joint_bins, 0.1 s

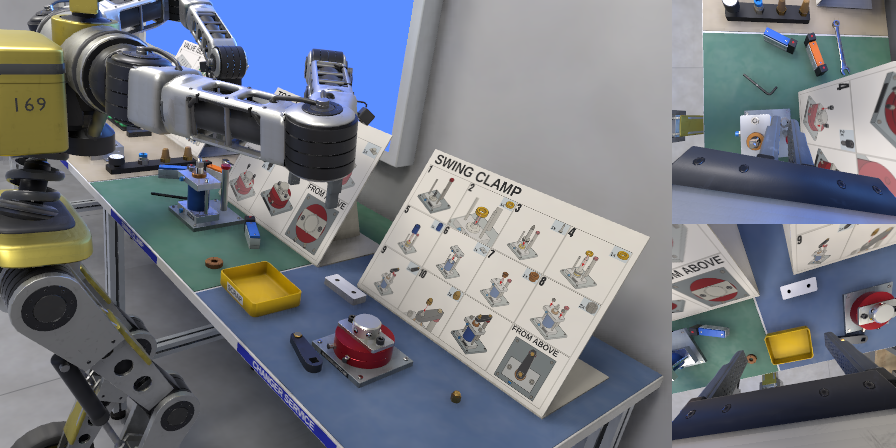R joints 88 69 -79 128 94 -97 59, 341 -261 197, 0 0 -100, 0 -100 0, 108. L joints 107 19 -108 120 -85 99 -6, 337 120 175, 11 45 -89, 97 -23 0, 12. Torso joints 364. Base. Camera -252 -1067 567, 58 71 -40, 80 -58 12

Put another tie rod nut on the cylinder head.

127 128 128 128 127 129 128 250 127 116 132 120 140 129 145 0 129 128 128 128
